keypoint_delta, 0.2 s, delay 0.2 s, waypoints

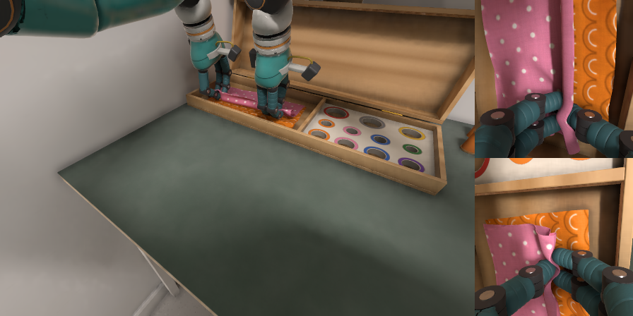R 89 228 423, 20 94 29, -53 35 -77, 0, tips 0 -7 147, 12 7 148, -12 6 148. L -45 231 521, 18 94 28, -53 33 -78, 0, tips 0 15 144, 12 2 145, -12 2 145. Base. Head 10 42. Camera 264, 0 67 74, 100 0 0

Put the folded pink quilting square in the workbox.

R499497499517490523484512476t500483498i500517499m500517498 L498497496484510477514491521t500508501i500476502m500477501 B499500500
